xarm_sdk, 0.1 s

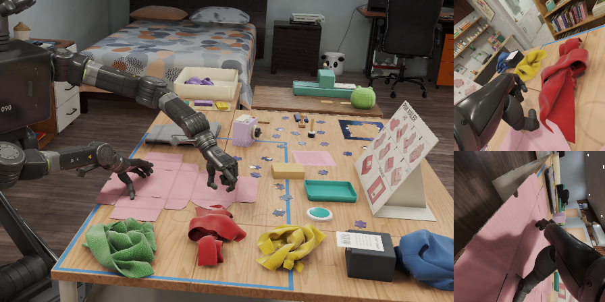R 426 195 739, 51 28 -81, -43 90 4, 96, tips 13 -37 105, 21 130 107, 4 130 108, -13 131 105, -31 124 85. L 733 207 815, 21 -4 -98, -95 23 -21, 27, tips 16 -18 106, 16 -76 107, 6 -43 75, -10 -40 66, -21 -39 60. Base. Camera 1499 -1043 1523, -48 80 -37, 85 53 4
right.set_servo_cartesian([425.7, 195.4, 739.3, 177.3, 35.4, -156.2])
right.set_gripper_position(850)
right.move_thumb(13.3, -37.1, 105.2)
right.move_index(21.4, 129.8, 106.6)
right.move_middle(3.8, 130.5, 108.1)
right.move_ring(-12.7, 130.7, 104.6)
right.move_little(-30.7, 123.9, 84.9)
left.set_servo_cartesian([733.2, 206.8, 815.1, -167.6, 0.6, -103.8])
left.set_gripper_position(236)
left.move_thumb(16.4, -17.8, 106.4)
left.move_index(16.3, -75.5, 107.4)
left.move_middle(6.0, -43.3, 74.7)
left.move_ring(-10.1, -40.4, 66.2)
left.move_little(-21.3, -39.3, 59.9)
base.move(0.0, 0.0, 0.0)

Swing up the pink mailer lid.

right.set_servo_cartesian([422.5, 191.3, 724.7, 178.4, 34.8, -155.8])
right.move_thumb(26.3, -33.0, 107.2)
right.move_index(32.4, 116.8, 114.6)
right.move_middle(3.9, 130.1, 108.6)
right.move_ring(-12.6, 130.1, 104.9)
right.move_little(-30.8, 124.4, 84.0)
left.set_servo_cartesian([733.8, 208.4, 813.6, -167.7, 0.6, -103.8])
left.set_gripper_position(237)
left.move_thumb(16.6, -17.6, 106.4)
left.move_index(16.3, -75.6, 107.5)
left.move_middle(6.0, -43.3, 74.8)
left.move_ring(-10.2, -40.5, 65.4)
left.move_little(-20.5, -39.3, 59.5)
